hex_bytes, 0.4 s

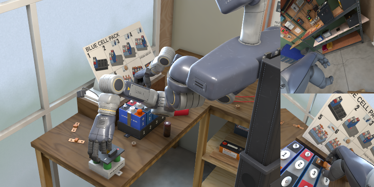R 19 940 1557, 0 100 0, -81 0 59, 16, tips 15 25 124, 16 69 125, 7 43 74, -10 41 65, -22 39 58. L -132 856 1012, 0 100 0, 26 0 96, 34, tips 15 -22 124, 24 -71 125, 6 -72 125, -10 -40 66, -21 -39 60. Base. Camera 1085, 1 52 85, 100 -1 0

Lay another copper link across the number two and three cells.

7B78046A5800800800D548008008008008008008008008008017F381480A801812800800800800800800A50800800800800800800800800800800800800800800800800800800
